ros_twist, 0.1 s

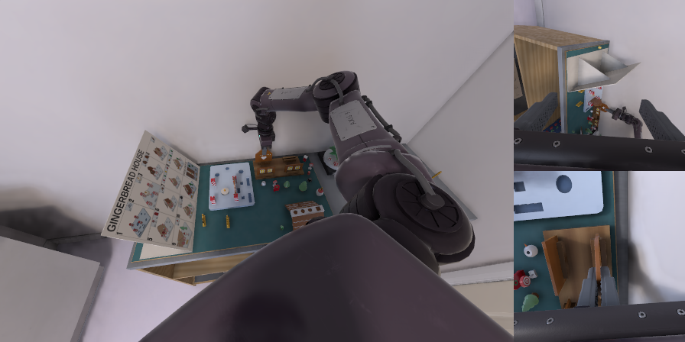R 562 -441 104, 0 0 -100, 86 -50 0, 4. L 263 439 365, 66 -56 -50, 45 -23 86, 110. Base. Head -38 52. Camera 114 -46 716, 48 -38 -79, -61 -79 0

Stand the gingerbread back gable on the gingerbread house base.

right_twist: {linear: {x: -0.001, y: 0.012, z: 0.186}, angular: {x: 0.00, y: 0.00, z: -0.09}}
right_gripper: {position: 0.000}
left_twist: {linear: {x: 0.000, y: -0.003, z: 0.001}, angular: {x: 0.00, y: 0.00, z: 0.00}}
left_gripper: {position: 0.110}
cmd_vel: {linear: {x: 0.000, y: 0.000}, angular: {z: 0.00}}
head: {pan: 0.00, tilt: 0.00}
